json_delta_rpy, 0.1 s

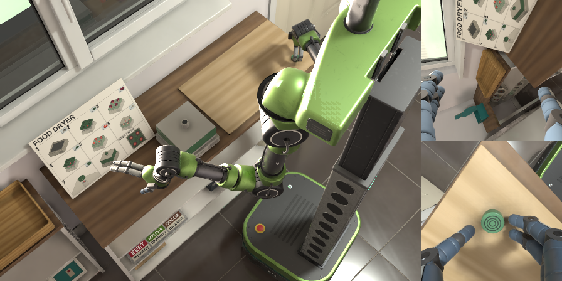R 388 -470 52, 0 0 -100, -58 82 0, 46, tips 0 -32 146, 12 31 146, -12 31 147. L 467 487 320, 78 32 -54, -54 -9 -83, 126, tips 0 75 145, 12 -74 147, -12 -74 147. Camera -195 824 1763, 32 -37 -87, -80 -59 -5

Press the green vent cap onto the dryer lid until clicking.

{"right": {"position": {"x": 0.4, "y": 0.0, "z": -3.7}}}
